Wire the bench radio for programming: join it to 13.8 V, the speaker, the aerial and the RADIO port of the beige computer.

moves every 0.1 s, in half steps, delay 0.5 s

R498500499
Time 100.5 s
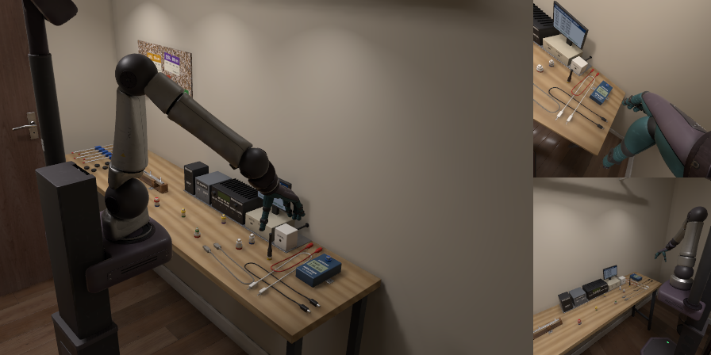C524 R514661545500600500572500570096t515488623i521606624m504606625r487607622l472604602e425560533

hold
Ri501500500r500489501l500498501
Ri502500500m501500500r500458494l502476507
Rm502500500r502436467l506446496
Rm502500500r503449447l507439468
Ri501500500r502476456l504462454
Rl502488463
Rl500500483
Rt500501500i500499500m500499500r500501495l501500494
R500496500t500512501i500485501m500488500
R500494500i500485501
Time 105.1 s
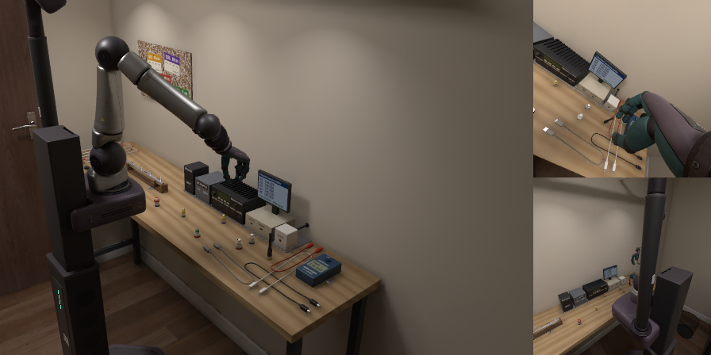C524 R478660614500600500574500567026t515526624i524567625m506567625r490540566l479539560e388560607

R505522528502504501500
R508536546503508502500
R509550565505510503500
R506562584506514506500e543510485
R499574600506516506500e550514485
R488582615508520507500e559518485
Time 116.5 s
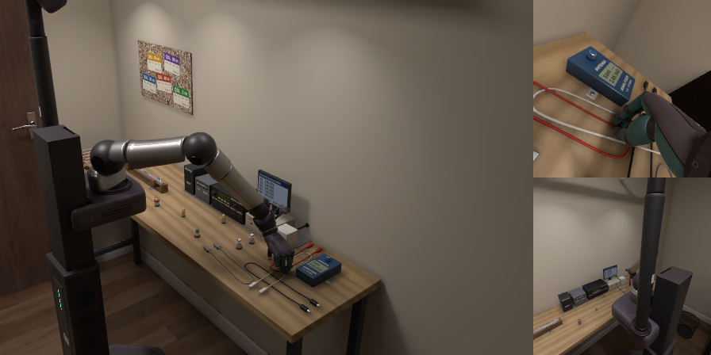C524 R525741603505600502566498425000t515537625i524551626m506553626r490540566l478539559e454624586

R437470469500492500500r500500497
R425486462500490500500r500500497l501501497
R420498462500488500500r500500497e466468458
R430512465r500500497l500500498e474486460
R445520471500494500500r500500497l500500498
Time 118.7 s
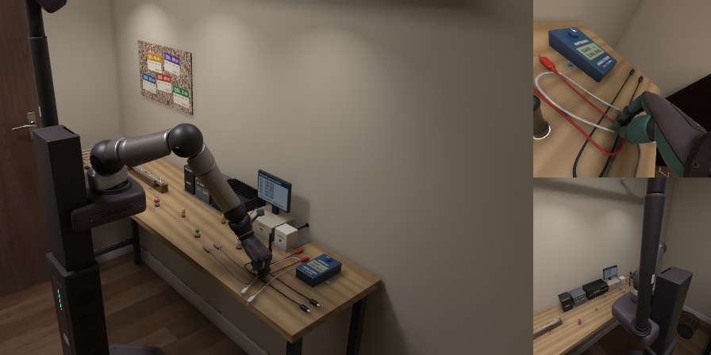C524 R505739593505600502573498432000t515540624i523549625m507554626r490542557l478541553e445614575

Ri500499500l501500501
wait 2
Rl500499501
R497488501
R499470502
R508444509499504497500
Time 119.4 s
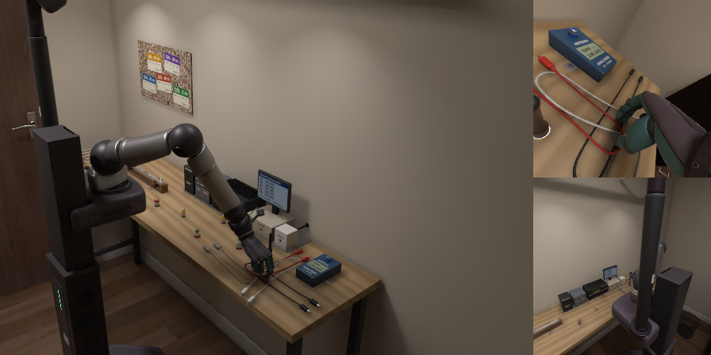C524 R505739593505600502573498432027t515526624i523567626m507568625r490540566l479540559e445614575

R526422519499510497500e486452520
R550418537502520497500
R579428559502530497500
R602450576505536496500
R614470587505542496500e559554579
R612486586505542496500e561572580
R601496578503538495500
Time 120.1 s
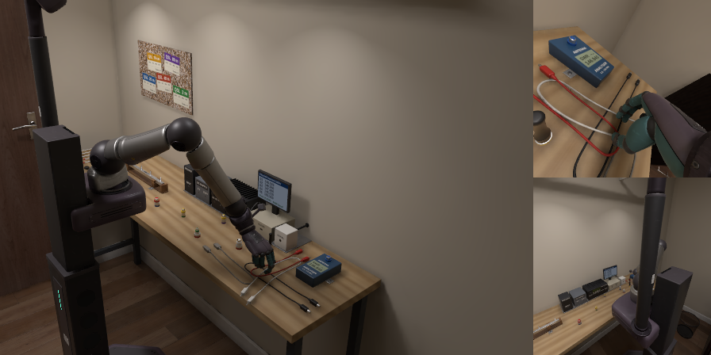C524 R507732594506600502572497430027t515526624i523567626m507568625r490540566l478539560e444609577

R581502564503530495500
R559504547500524496500
R540502532500516496500
R521500519
R511498509501504498500
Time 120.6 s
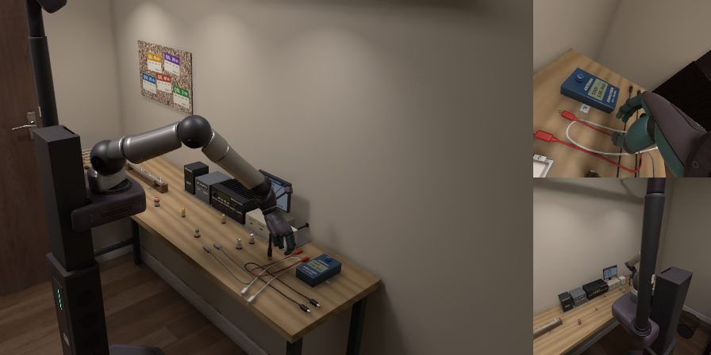C524 R527722608509600503552498415027t515526624i523567626m507568625r490540566l478539560e451613589

hold
R500498500
hold
hold
R497498501
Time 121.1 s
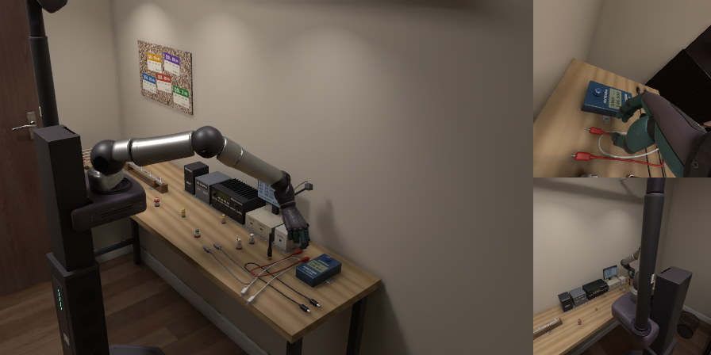C524 R539723618512599502538497407027t515526624i523567626m507568625r490540566l478539560e458624601

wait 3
R497500501
Re503500502
Re505496503
Re506492506
Re508490507
Re507490508
Re507488508
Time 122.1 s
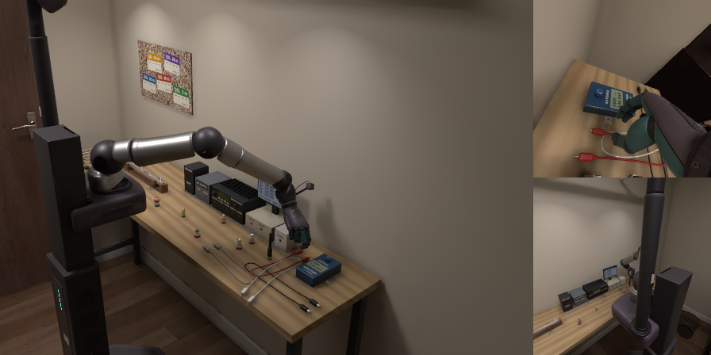C524 R540723618512599502537498407027t515526624i523567626m507568625r490540566l478539560e458625601

Re507488508
Re508486511
Re508488511
Re508488511
Re507488513
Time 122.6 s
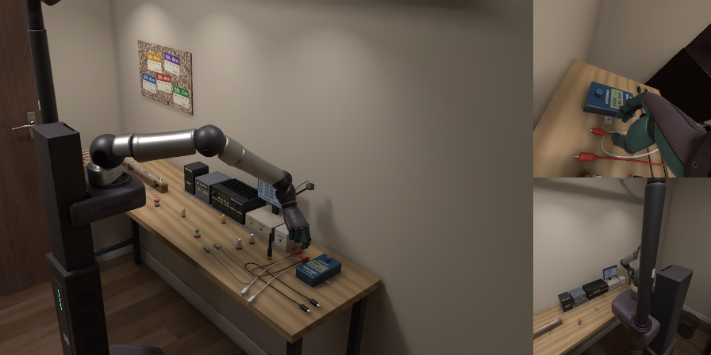C524 R540723618512599502537498407027t515526624i523567626m507568625r490540566l478539560e459623602

Re505488512
Re504488514
Re504490514
Re503490515
Re500494512
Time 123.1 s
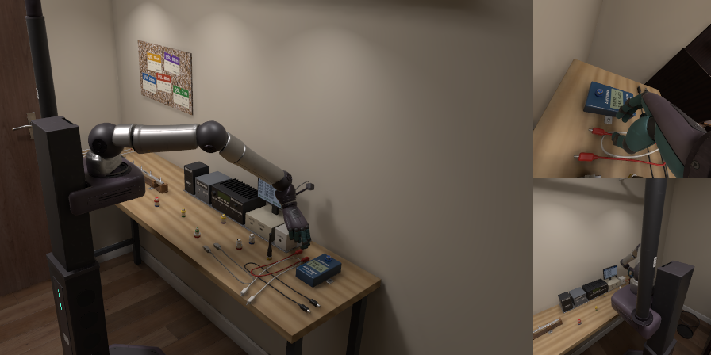C524 R540723618512599502537498407027t515526624i523567626m507568625r490540566l478539560e460620604

hold
R498494499e500496504
Re500498504
hold
hold
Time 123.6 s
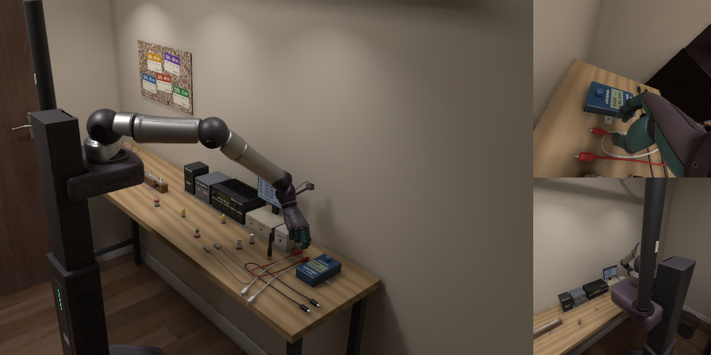C524 R540723618512599502537498407027t515526624i523567626m507568625r490540566l478539560e461618606

hold
hold
R503512504t500502500i500498500m500499500
R507528508499498502500t500509498i500495499m500496499r500500498l501501499
R511554513499496502500t500504499i500497499m500498499r500500499l501500500
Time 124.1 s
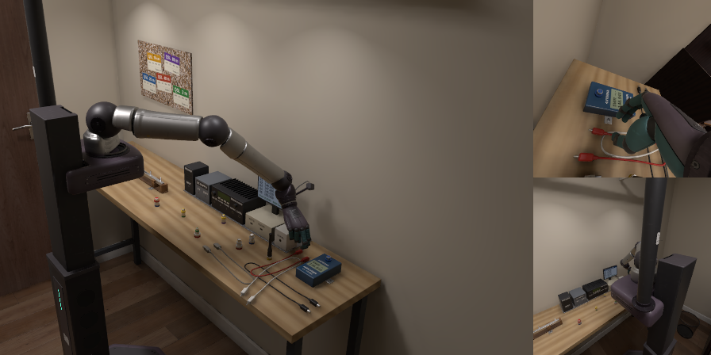C524 R540723618512599502537498407027t515526624i523567626m507568625r490540566l478539560e461617607

R515572513499494502500t501511497i499494498m499494498r500500498l500501498
R510574510t500500501i500499500m500499500r500500501l500500501
R506566506t500507498i500497499m500496499r500500499l500500499
R501548503t499493502i501504501m500503501r500500501l500500501
R498532499m500503501r500500501
R498518499
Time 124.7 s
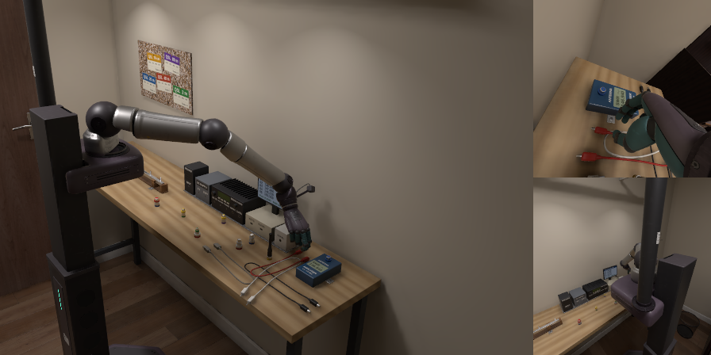C524 R541727619511599502538498407018t515531623i523563625m507565625r490540565l479539559e461621610

R498508499
R497504501
hold
R497500501
hold
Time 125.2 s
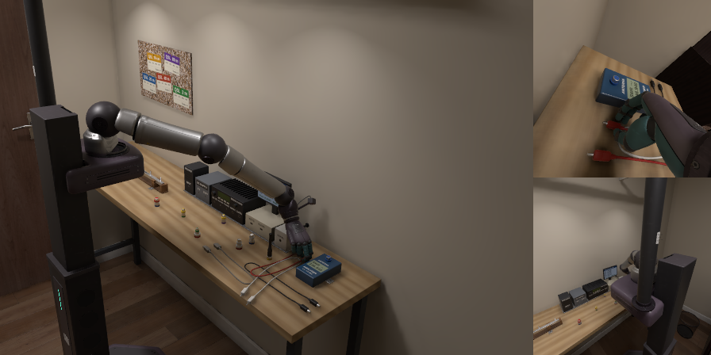C524 R543740621511599502540498408018t515531624i524564625m506564624r490540565l478539559e459636616

hold
Rt500505500i500496500m500496500
hold
Ri500496500
Rt500505500i500496500m500496500
Ri500496500m500496500
Rt500504500i500496500
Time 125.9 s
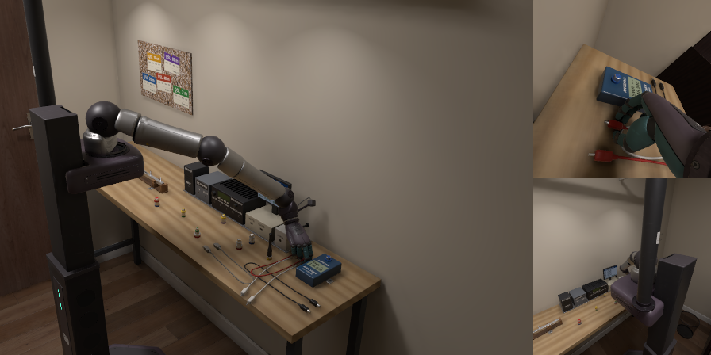C524 R543741621511599502540498408022t515529624i524565625m506565625r490540566l478539559e458637617

R497502498t500501499i500499500m500501500
Rt501510497i499497499m500497499r500500499l501500499
Rt502518494i498493497m500493497r500500497l501500497
Rt503524491i498490496m499490496
Rt503522492i498489496r500500497
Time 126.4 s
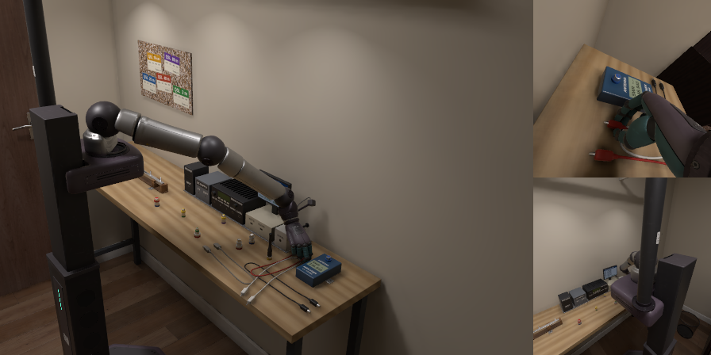C524 R543741621511599502540498408011t515533625i524559625m506560625r490540566l478539559e458637617

Rm499490496r500500497l501500498
Rt503522491l501501498
Rr500500497l500501498
Rr500500497l500500498
hold
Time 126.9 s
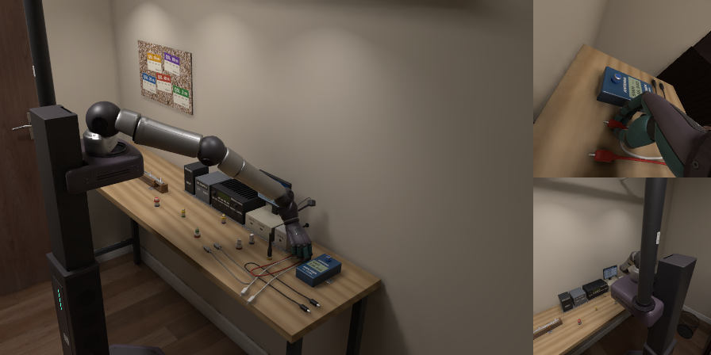C524 R543741621511599502540498408008t515536624i524559625m506559625r490540564l479539557e458637617

Rr500501497l500501498
R496496500
R496488500
R496470500r500501499l500501499
R497448498
R497414498500498500500
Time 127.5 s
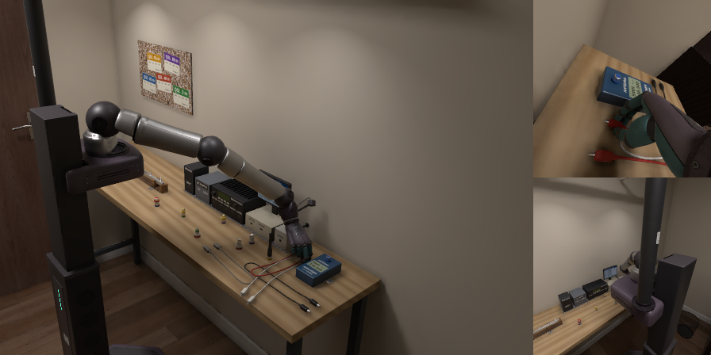C524 R543741621511599502540497408007t515537624i524559625m506559624r490540559l479540553e458637617

R494386499i498488496r500501499
R491360500
R488346500500496500500
R488336500
R488334498499496502500
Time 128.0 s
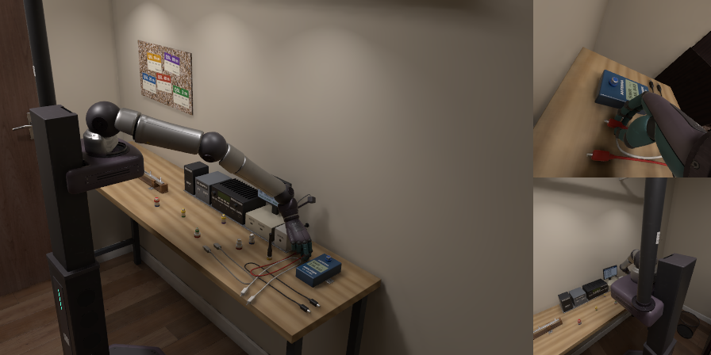C524 R543736621511599502540498408007t515537624i524559625m506559625r490541557l478542551e459633615

R487334499499496502500
R485334498499494502500
R485334498
R482334499500494500500
R480334498
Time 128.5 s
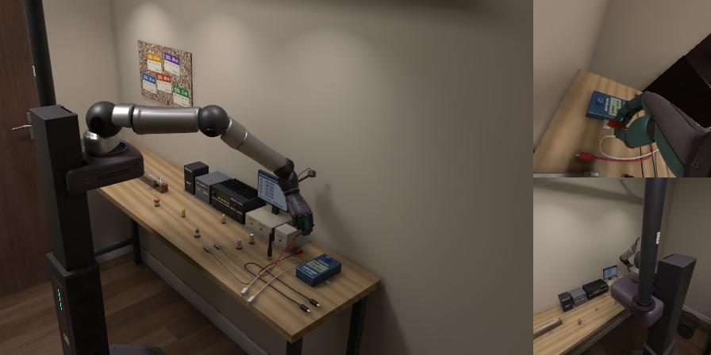C524 R542708621511599502542497409007t515537624i524559626m506559625r490542556l478542551e461608606

R480334498500494500500
R477334496
R473336494500494500500
R470336492
R465338489502496501500
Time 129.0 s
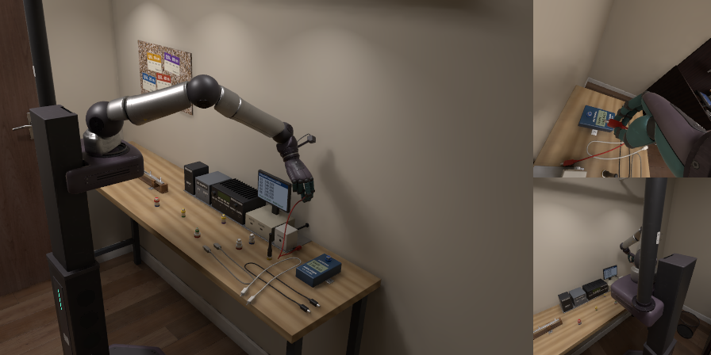C524 R540675620511599502545497411007t515537624i524559626m506559625r490542556l478542551e455584600

R457340487502496501500
R449342485
R436348480499498502500e421428481
R424356480
R402376498499506502500
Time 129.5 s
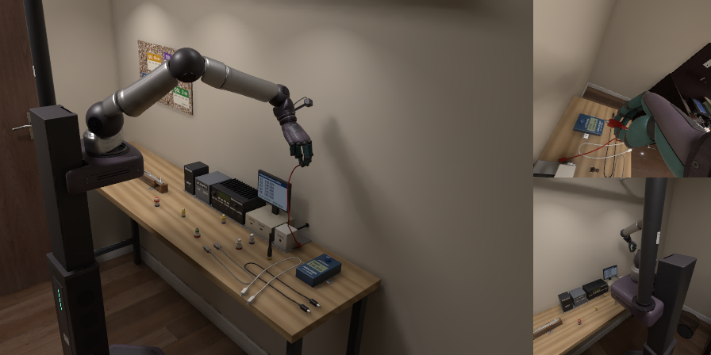C524 R535642619511599503548497412007t515537624i524559626m506559625r490542556l478542551e444564596

R386398523500512500500
R373424555500518500500
R369444578500524500500
R369462594499526502500
R371474602499528502500
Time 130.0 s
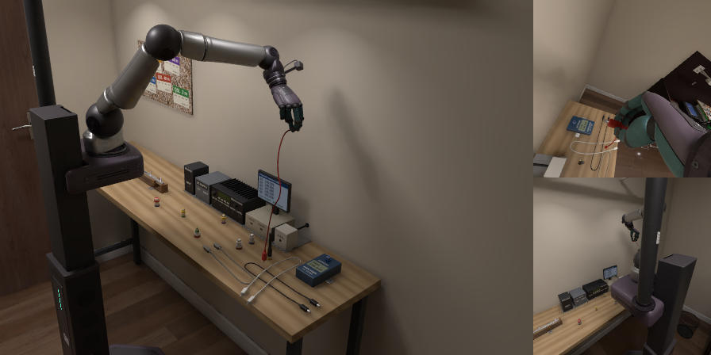C524 R524611616511599503549498413007t515537624i524559626m506559625r490542556l478542551e429549592

R374484606499530502500
R376490609500530500500
R377494612500532500500
R380498616502532501500
R381502617501532503500
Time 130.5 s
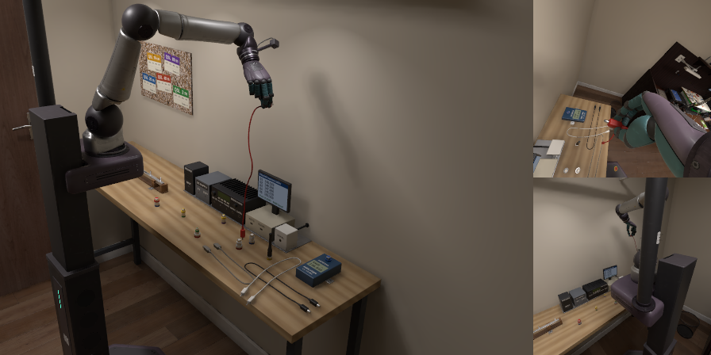C524 R499597628511599502537497407007t515537624i524559626m506559625r490542556l478542551e412536598

R383506618501532503500e520506566
R383510618499530502500
R385512619500530500500e510506584
R383518618500530500500e489502597
R384522616500530500500e464498608
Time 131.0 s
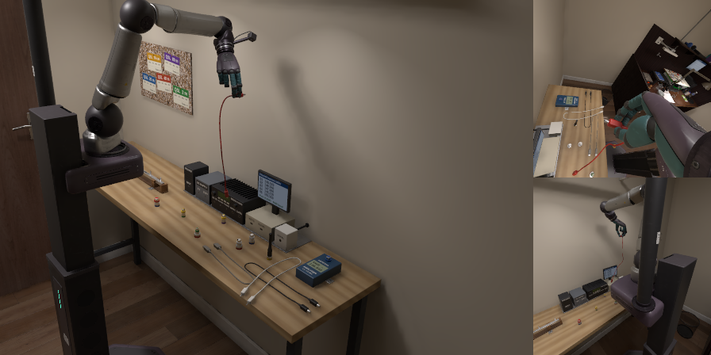C524 R475596651512599499516498401007t515537624i524559626m506559625r490542556l478542551e408533608

R382530612501528498500e458502607
R384536609501524498500e464510601
R385550603502522497500e481520590
R387564595502518497500e502528582
R394584583502514497500
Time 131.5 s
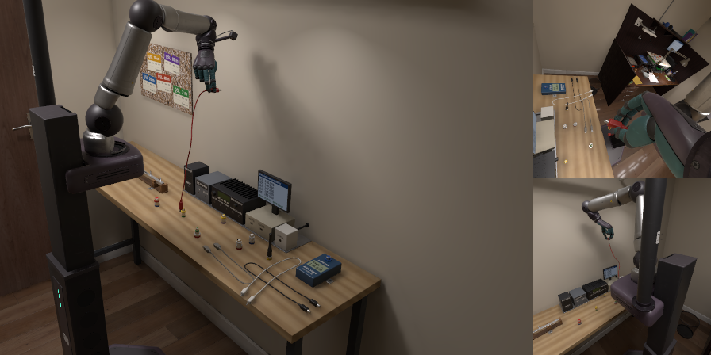C524 R452598675511599497495497400007t515537624i524559626m506559625r490542556l478542551e411534623

R401602566500508496500
R416624540501498494500
R431638516502490492500
R453648490502482492500
R472654473502476492500
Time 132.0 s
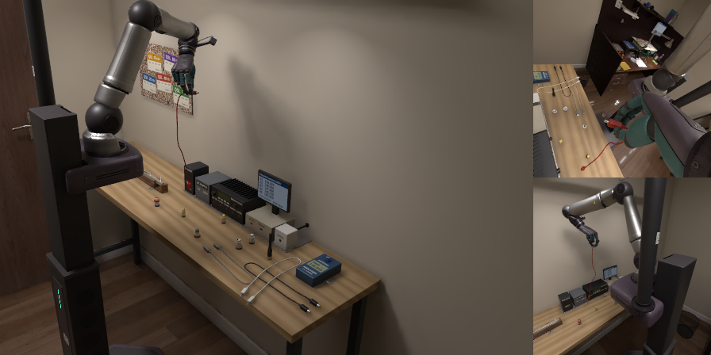C524 R429608697513599495479498402007t515537624i524559626m506559625r490542556l478542551e405536643

R488656464500472491500
R497658464503468490500
R504658468503466490500
R509660473503464490500
R513660477503464490500
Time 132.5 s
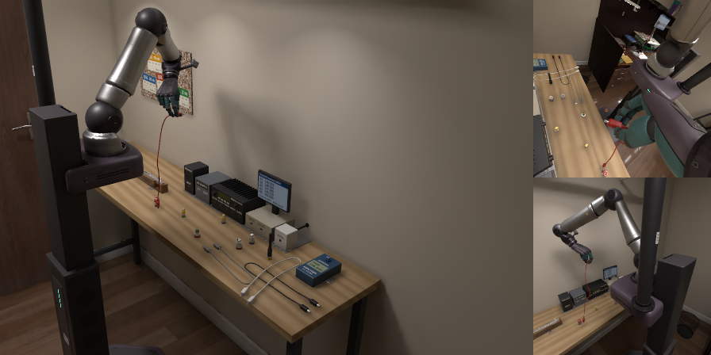C524 R414634703518598496483499402007t515537624i524559626m506559625r490542556l478542551e407542655

R518660480505464491500
R524658486505464491500
R527658492505462491500
R531658497505462491500
R534656501507462492500
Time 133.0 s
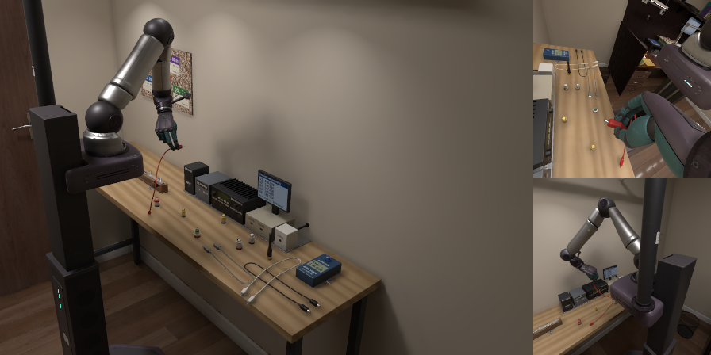C524 R415667698526597502505500400007t515537624i524559626m506559625r490542556l478542551e410551665

R533640503507464492500e483606564
R532622504506468494500e479594553
R526592503505476496500e483576539
R520566502504482497500
R513540501504490497500
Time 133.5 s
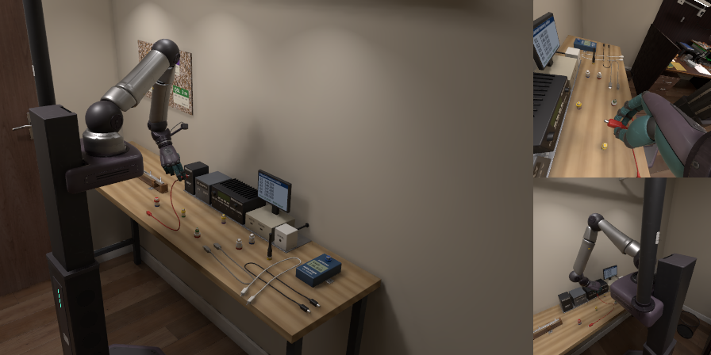C524 R421699697530595511531502405007t515537624i524559626m506559625r490542556l478542551e412570681

R507522499501494498500
hold
hold
hold
hold
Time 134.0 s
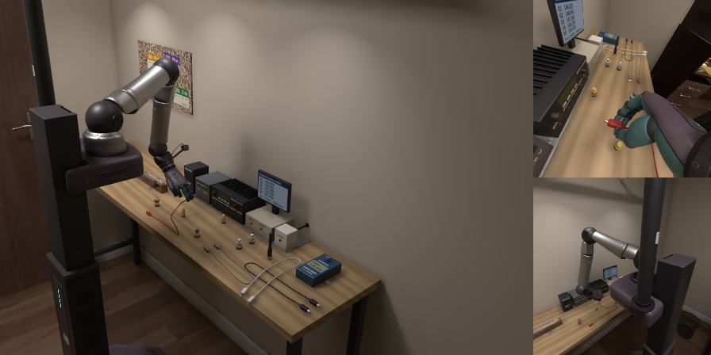C524 R426721698530593520548503412007t515537624i524559626m506559625r490542556l478542551e409588691

hold
R499500497
hold
hold
hold
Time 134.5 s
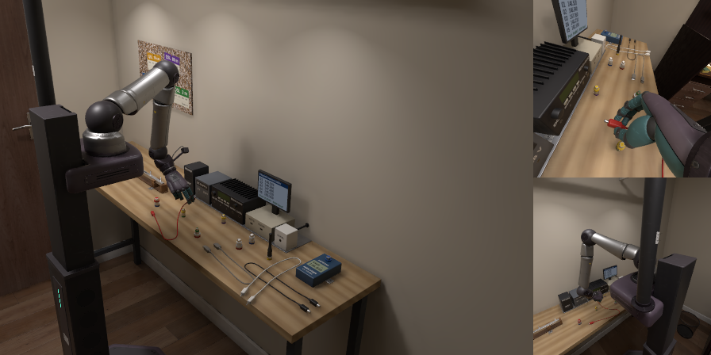C524 R427723698530593521550503413007t515537624i524559626m506559625r490542556l478542551e409591692

R502498497
R503500495
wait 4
R507502504500498504500
R515506511498498512500
R528512520494498519500
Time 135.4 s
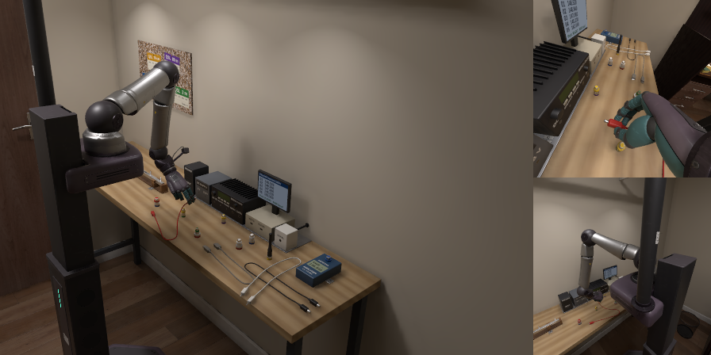C524 R427723698530593520549503413007t515537624i524559626m506559625r490542556l478542551e409591692

R539518529491496527500
R550522537490496534500
R556528543490496538500
R556532543489498535500
R551532540490498529500
R542526535494498519500
